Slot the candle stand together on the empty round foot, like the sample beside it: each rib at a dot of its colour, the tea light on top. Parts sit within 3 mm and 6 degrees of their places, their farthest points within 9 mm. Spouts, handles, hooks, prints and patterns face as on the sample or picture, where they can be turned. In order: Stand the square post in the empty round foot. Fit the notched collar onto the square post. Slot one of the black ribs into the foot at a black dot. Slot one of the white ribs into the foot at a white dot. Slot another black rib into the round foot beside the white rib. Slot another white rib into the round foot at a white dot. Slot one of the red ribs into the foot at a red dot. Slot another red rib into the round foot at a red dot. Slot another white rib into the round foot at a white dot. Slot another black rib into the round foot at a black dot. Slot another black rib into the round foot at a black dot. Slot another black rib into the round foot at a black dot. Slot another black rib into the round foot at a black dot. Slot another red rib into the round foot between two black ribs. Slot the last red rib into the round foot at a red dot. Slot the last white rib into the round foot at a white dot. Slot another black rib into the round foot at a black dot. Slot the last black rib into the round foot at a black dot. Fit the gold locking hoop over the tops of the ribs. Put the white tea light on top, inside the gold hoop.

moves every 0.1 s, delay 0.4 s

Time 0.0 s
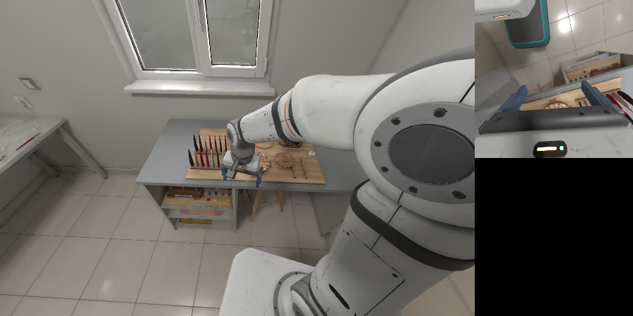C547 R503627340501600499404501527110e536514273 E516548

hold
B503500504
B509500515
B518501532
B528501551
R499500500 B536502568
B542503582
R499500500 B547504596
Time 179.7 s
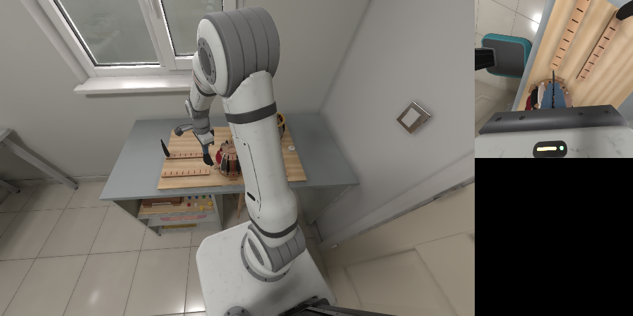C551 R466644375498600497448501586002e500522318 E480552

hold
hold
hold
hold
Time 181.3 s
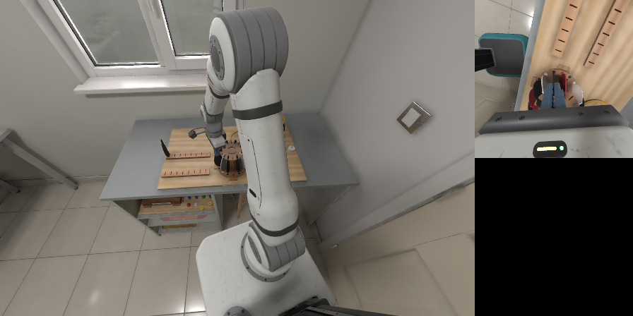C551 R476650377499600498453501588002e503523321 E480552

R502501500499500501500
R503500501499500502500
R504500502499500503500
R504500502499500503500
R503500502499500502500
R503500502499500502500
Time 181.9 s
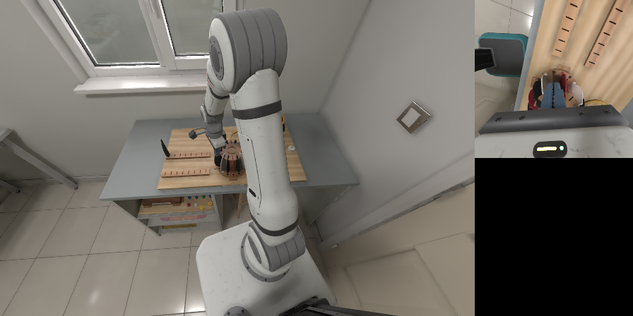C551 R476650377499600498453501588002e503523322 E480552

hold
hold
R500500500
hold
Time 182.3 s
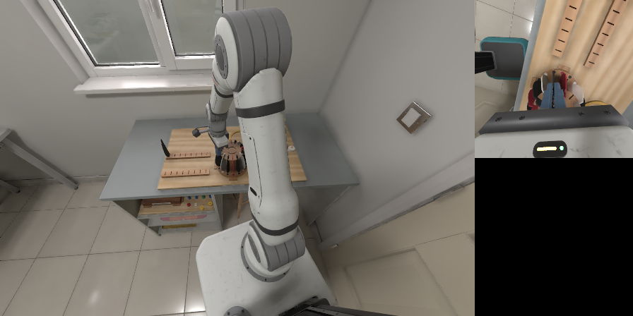C551 R477650378494600496453501588002e504523323 E480552

R501500500500500500500
R503501501499500502500
R506503503497500505500
R507507504497500506500
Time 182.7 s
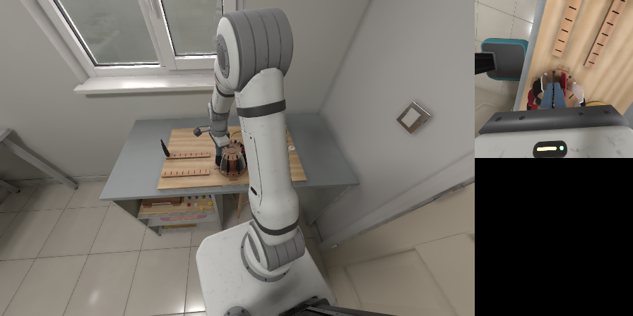C551 R478650378493600495453501588002e505523323 E480552

R507510504497500505500
R505509502
R503507501500500501500
hold
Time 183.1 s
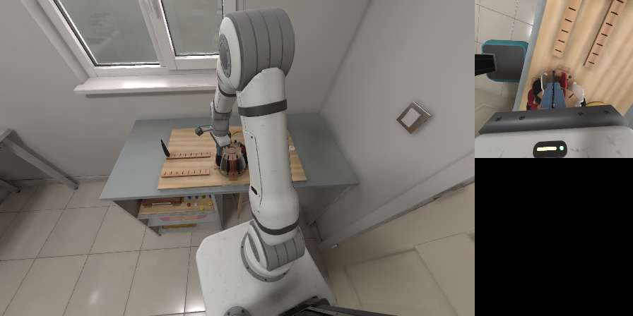C551 R479650378489599493453501588002e506524324 E480552

hold
R501502500
R501500500
R501499500
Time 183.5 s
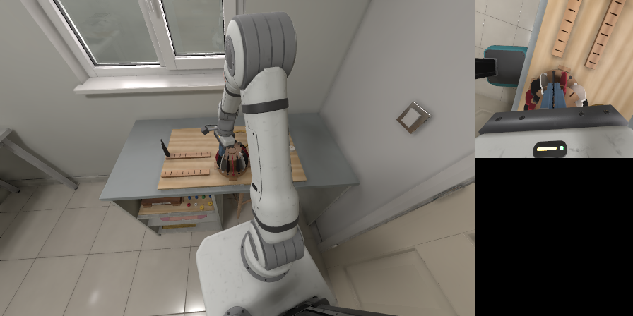C551 R480652379483598490453501588002e508525327 E480552

hold
hold
R501499501500500499510
R501499501500500499507
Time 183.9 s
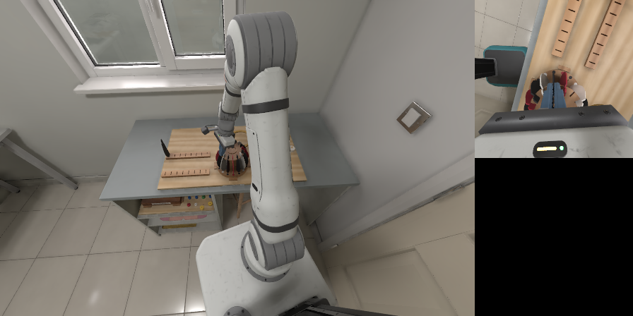C551 R481652379483598490453500588002e508525327 E480552

hold
hold
hold
hold
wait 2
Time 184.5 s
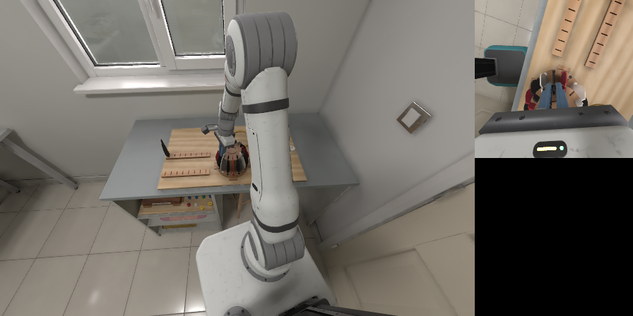C551 R481652379483598490453501588008e508525327 E480552

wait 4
R500486500
R497474500500499500500
R482472504501493500500
R465481509501486499500
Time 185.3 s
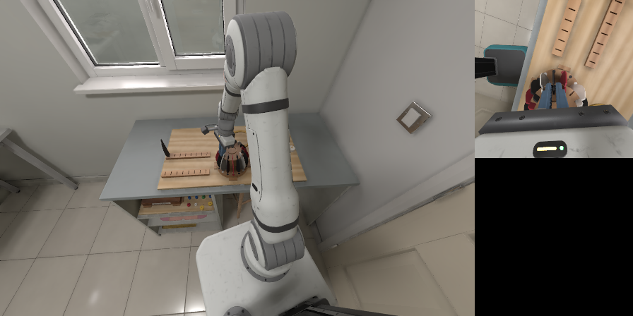C551 R481652379484598490453501588008e508525327 E480552

R451491513501480499500
R446498514501477499511
R445500514501476499500
R444501515500476499500
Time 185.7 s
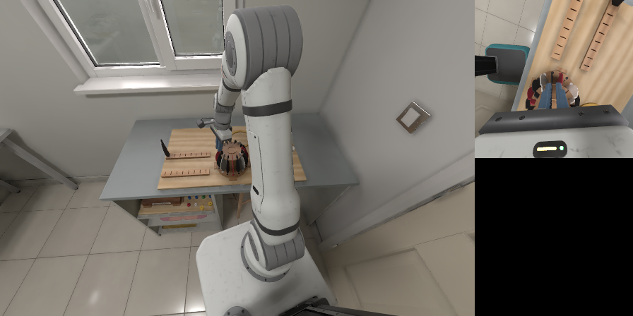C551 R476643381484598490447500585008e508522323 E480552

R444501515500476500500
R444501514500476501500
R445500514500476501500
R445500514499476500500
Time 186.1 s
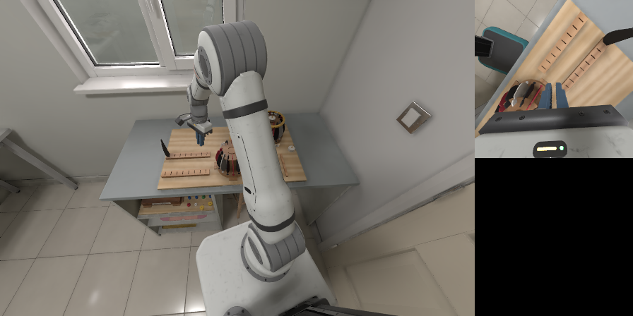C551 R454642386490599487423501563012e497528328 E480552

R445500515499476501500
R446501514499476501500
R451503513499479501500
R459507511498482501500
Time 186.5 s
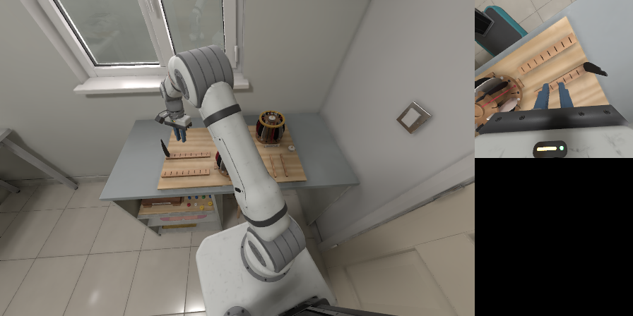C551 R431642393496599484406501533019e483539335 E480552

R473515507499489501500
R487522504500494501500
R497524501
R503522501500500501481
